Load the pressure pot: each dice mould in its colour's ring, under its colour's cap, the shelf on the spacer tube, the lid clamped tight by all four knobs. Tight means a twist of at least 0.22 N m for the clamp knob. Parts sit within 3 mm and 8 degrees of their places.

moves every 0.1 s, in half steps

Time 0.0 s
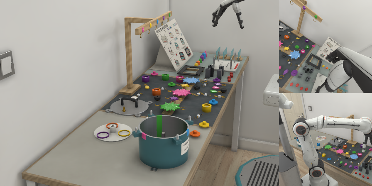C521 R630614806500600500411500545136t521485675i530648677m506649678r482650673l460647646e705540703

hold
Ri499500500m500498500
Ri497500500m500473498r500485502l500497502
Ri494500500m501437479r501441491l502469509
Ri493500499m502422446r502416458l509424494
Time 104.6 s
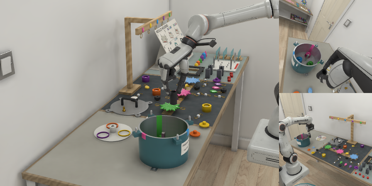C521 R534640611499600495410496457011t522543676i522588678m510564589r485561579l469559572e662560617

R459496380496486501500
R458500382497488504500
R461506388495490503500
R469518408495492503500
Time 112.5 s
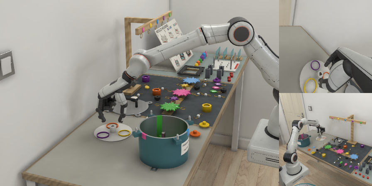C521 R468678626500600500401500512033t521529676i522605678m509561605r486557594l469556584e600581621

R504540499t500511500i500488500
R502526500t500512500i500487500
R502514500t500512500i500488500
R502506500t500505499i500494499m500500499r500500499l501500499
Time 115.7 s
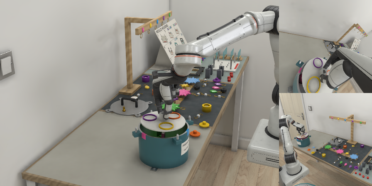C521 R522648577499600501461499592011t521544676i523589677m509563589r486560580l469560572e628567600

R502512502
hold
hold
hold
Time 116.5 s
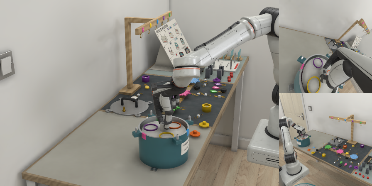C521 R523658576501600500462500593011t521544676i523589677m509563589r486560580l469560572e626568599

R502518500
hold
hold
R502498502
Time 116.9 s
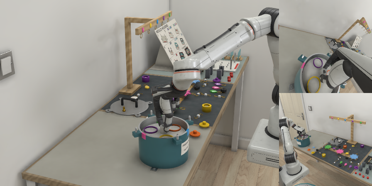C521 R523661576501600500462500593011t521544676i523589677m509563589r486560580l469560572e625568598

R502500502
R502514502500502500500
R502530500
R502534500
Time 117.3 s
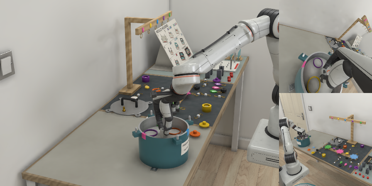C521 R523664576501600500463500593011t521544676i523589677m509563589r486560580l469560572e624569598

R502526500
R502514502
R502504502
Rt504521493m500501500r500501499
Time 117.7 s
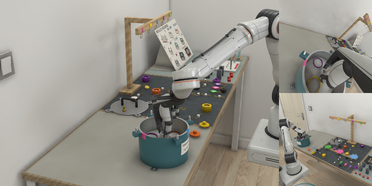C521 R522669576501600500463500593011t521544676i523589677m509563589r486560580l469560572e623570597

hold
hold
R502498500
Rt501511497i501489497
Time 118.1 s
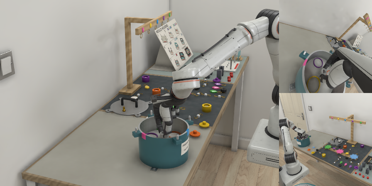C521 R523669576501600500463500593011t523544676i523589677m509564589r486561579l469560572e623570597

Rt499500500i500499500
Rt500499500i500501500
Rt500499500i500502500
Rt500499500i500502500
Rt500498500i500502500
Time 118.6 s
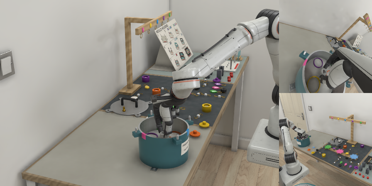C521 R523668576501600500463500593015t522541676i522592678m509564589r486561579l469560572e623570597

Rt500490500i500509500m500497504r500498505l501498505
Rt500485500i500514500m500499508l500498504
Rt499482500i499518500m500499508r500497510l501497508
Rt499487500i499514500m500500509l500499505
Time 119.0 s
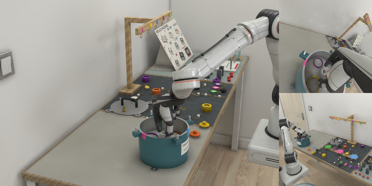C521 R523669576501600500463500593039t521525676i522608678m509562597r486558587l469557578e623570597

Rm500500508r500500505l500501504
Rm500500507r500500503l500500502
Rr500500503l501500502
hold
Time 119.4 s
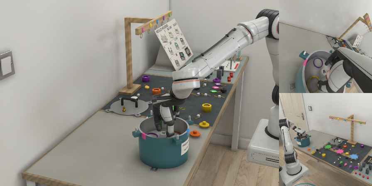C521 R523669576501600500463500593046t521520676i521613678m509562605r486558592l469557582e623570597

Rr500500502l501500502
Rl500499502
R502482500
R502454500l500499501
R503432505l501499501
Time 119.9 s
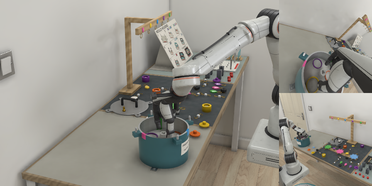C521 R523664576500600500463500593046t521520676i521613678m509562605r486558593l469556584e624569598

R506430509500502500500
R515442527499508496500
R528460554498514489500
R542478584497520483500
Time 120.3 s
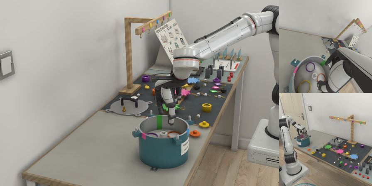C521 R526652582504600499468502595046t521520676i521613678m509562605r486557594l470555585e628567602

R554494607498526479500
R560506618496532477500
R562514620496534477500
R565518623497534475500
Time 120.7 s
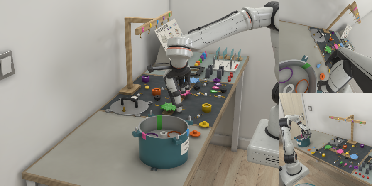C521 R537652603516599494487508599046t521520676i521613678m509562605r486557594l470555585e631564609

R566520619499532475500
R564520619500532478500
R566522619500534478500
R568522622500534478500
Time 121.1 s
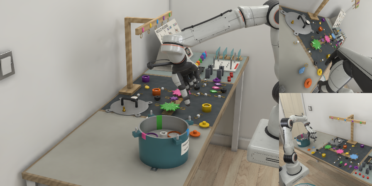C521 R551656628529595485514511598046t521520676i521613678m509562605r486557594l470555585e632564616

R568522622500534480500
R568524622500534480500
R568526620502532478500
R566528617502530478500
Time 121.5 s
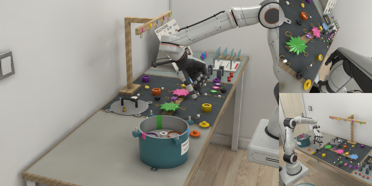C521 R567661656539588474543508590046t521520676i521613678m509562605r486557594l470555585e628565623

R565532615502528480500
R559540603504524482500
R546548578503518486500
R529554549502510490500
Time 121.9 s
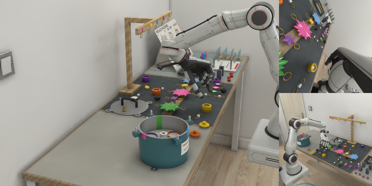C521 R579669677543583465560503580046t521520676i521613678m509562605r486557594l470555585e622569633

R514556523
R505544505
R502524500
hold
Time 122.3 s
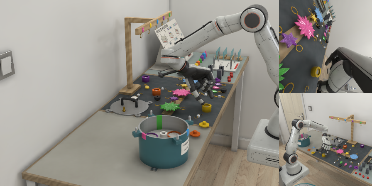C521 R581678680545582465561501579046t521520676i521613678m509562605r486557594l470555585e617572636

R502500500502500500500
hold
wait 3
R502500498
hold
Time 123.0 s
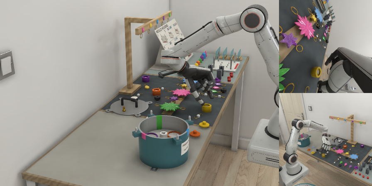C521 R581678680545583466561500579046t521520676i521613678m509562605r486557594l470555585e617572635

hold
hold
R500516498t500506500i500494500
R500534498t500512500i500489500
R502538498t500512500i500488500
